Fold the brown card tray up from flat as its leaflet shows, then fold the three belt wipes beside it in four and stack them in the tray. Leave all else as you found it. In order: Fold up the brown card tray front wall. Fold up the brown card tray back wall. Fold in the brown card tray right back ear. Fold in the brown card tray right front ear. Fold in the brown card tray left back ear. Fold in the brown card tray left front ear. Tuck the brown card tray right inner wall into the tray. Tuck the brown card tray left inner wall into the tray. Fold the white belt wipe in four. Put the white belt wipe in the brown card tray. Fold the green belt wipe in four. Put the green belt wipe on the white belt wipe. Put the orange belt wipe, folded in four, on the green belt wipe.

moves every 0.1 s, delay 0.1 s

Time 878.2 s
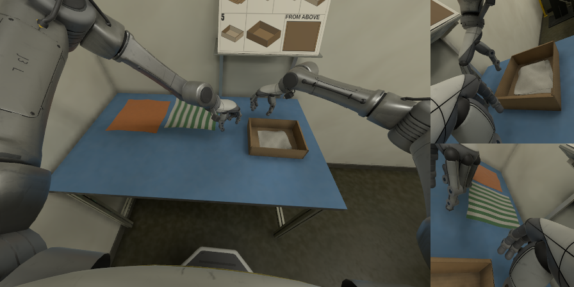C550 R552618402499600501424498565055t513515634i525587635m506587635r489587631e616559310 L512617378509599505420510440037t513486634i516412636m507453581r489457571e427511335 E505550

R479502502501514501500 L460505520500484501500e487499497
R479502503502514501500 L461504521500484501500e488501498
R479502502502515501500 L463504520500484501500e488503498
R480502502501515501500 L462504520500484501500e487505498
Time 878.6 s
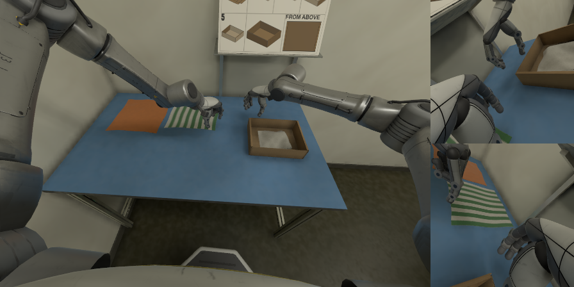C550 R544619404498600503441497580055t513515634i525587635m506587635r489587631e613562312 L495620388506600506437509423037t513486634i516412636m507453581r489457571e421511333 E505550

R479502503501515501500 L462504520500484501500e486508499
R479502504502515500500 L462504521500484501500e484510499
R477505504501515500500 L463506521500484501500e484514500
R475508506500515500500 L464508522500485501500e486518501
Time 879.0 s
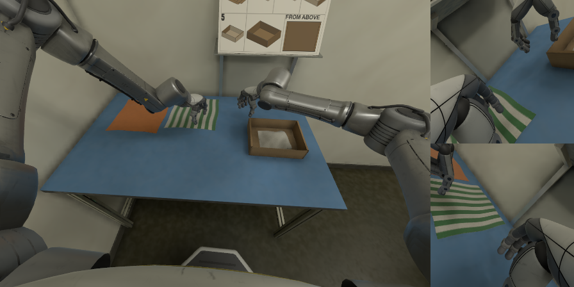C550 R535620406498600505460495592055t513515634i525587635m506587635r489587631e606567315 L479622397504600506457507410037t513486634i516412636m507453581r489457571e413514332 E505550

R473511508500515500500 L466509524500487501500e485522501
R471514509500515500500 L468512525500489501500e486527502
R470515510500514500500 L469513525500490501500e487529502
R469516511500514499500 L469513526500490501500e489530502
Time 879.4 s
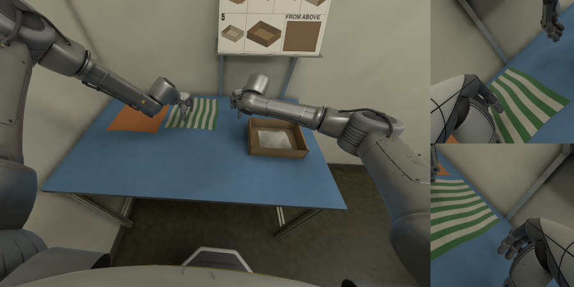C550 R523626410498600504482496598055t513515634i525587635m506587635r489587631e591574321 L464627408502600505475505403037t513486634i516412636m507453581r489457571e406523332 E505550

R469516511500515499500 L470513526500490500500e490533502
R469516511500515499500 L471513526500491500500e495531503
R476513508500512500500 L477511520500493501500e500524503
R484508505500508500500 L485507513500495501500
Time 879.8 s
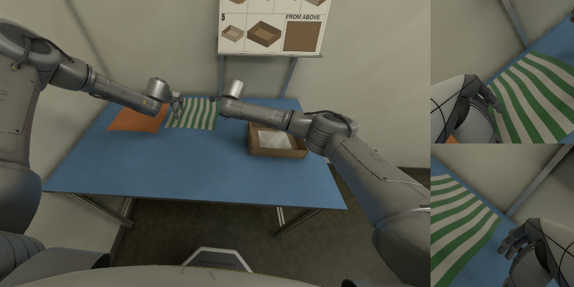C550 R510633415500600503503497600055t513515634i525587635m506587635r489587631e572578324 L451633419501600503488503401037t513486634i516412636m507453581r489457571e403534332 E505550

R494503502 L494502506
L500498502501499500500
R501499498
hold
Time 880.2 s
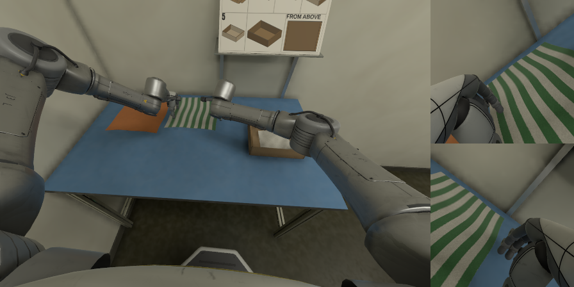C550 R507634416500600503508497600055t513515634i525587635m506587635r489587631e568578324 L448634421500600503492503400037t513486634i516412636m507453581r489457571e403535333 E505550

hold
hold
R502499499 L502499499
L503499498
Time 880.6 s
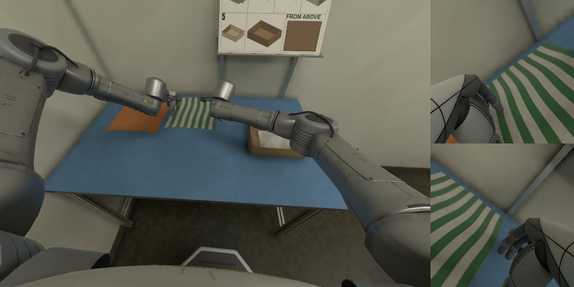C550 R507634416500600503508497600055t513515634i525587635m506587635r489587631e568578324 L448634422500600503492503400037t513486634i516412636m507453581r489457571e403535333 E505550

hold
hold
hold
B503502500
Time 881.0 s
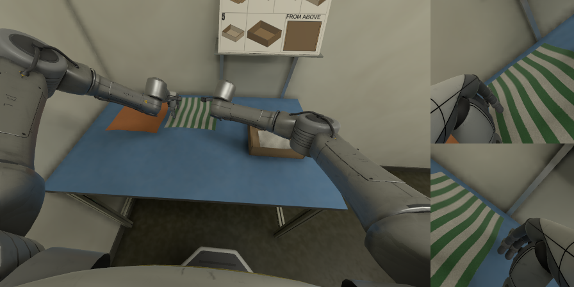C550 R508634416500600503508497600055t513515634i525587635m506587635r489587631e568578324 L448635421500600503492503400037t513486634i516412636m507453581r489457571e403535333 E505550

B512508500
B523516500
R499502502 B530521500
B531521500
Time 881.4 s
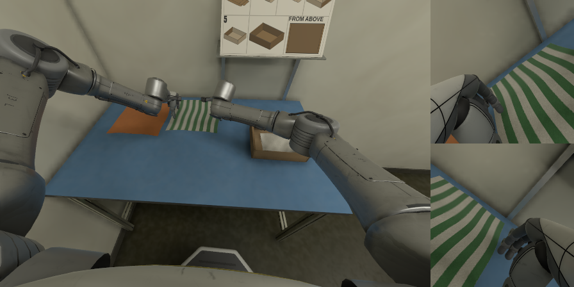C550 R507635417500600503508497600055t513515634i525587635m506587635r489587631e567578325 L448634422500600504492504400037t513486634i516412636m507453581r489457571e403535334 E505550

L500499499 B526518500
B515510500
hold
hold
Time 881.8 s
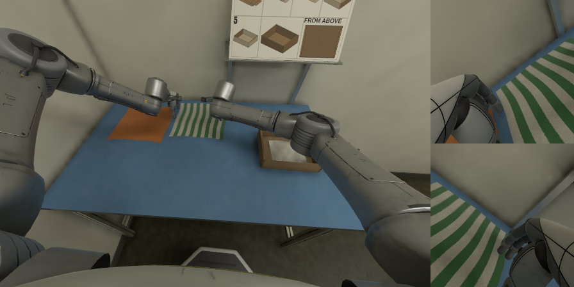C550 R508635415500600503508497600055t513515634i525587635m506587635r489587631e570578323 L449635420501600503492503400037t513486634i516412636m507453581r489457571e404534331 E505550

hold
hold
hold
hold
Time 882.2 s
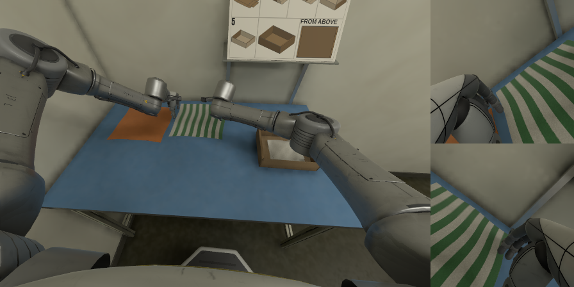C550 R508635417500600503508497600055t513515634i525587635m506587635r489587631e568578324 L448635422500600503492503400037t513486634i516412636m507453581r489457571e404535333 E505550

hold
hold
hold
hold
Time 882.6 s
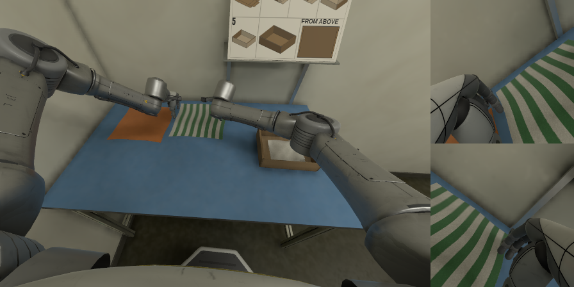C550 R508634417500600503508497600055t513515634i525587635m506587635r489587631e568578325 L448634422500600504492504400037t513486634i516412636m507453581r489457571e403535333 E505550

R500502499 L501503499
R501505500 L501506499
R501509500 L502509500
R501512500 L502511500
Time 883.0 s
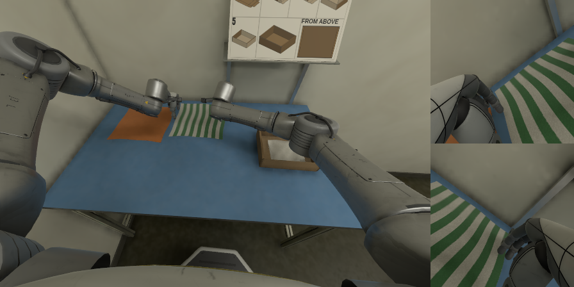C550 R508637417500600503508497600055t513515634i525587635m506587635r489587631e567579324 L448637422500600503492503400037t513486634i516412636m507453581r489457571e404537333 E505550

R501513499 L502513499
R501512500 L501512500
R500509499501500500500 L501510499
R501506499 L501506499
